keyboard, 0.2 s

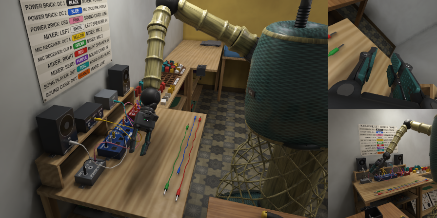R -92 587 774, -18 64 -75, -93 -35 -7, 34. Base. Camera 762, 1 46 89, 100 -2 0

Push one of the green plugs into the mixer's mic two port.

> d39 f12 s7 k9 e6 l6
